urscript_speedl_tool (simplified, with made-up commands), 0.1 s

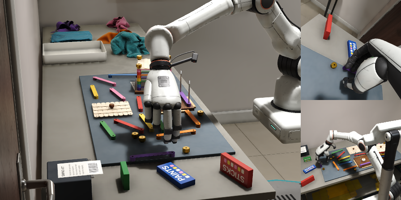R 58 641 1390, -1 100 3, 9 3 -100, 28, tips 22 42 177, 34 91 178, 9 91 179, -14 57 93, -30 56 84. Base. Camera 711, 0 36 93, 100 0 0

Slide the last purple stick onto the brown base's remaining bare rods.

speedl(in_tool([-0.038, 0.079, 0.045, 0.01, -0.02, -0.32]), a=5)
rq_move(203)
set_thumb([0.000, 0.000, 0.000])
set_index([0.000, 0.000, 0.000])
set_middle([0.000, 0.000, 0.000])
set_ring([0.000, 0.000, 0.000])
set_little([0.000, 0.000, 0.000])
set_base([0.000, 0.000, 0.00])
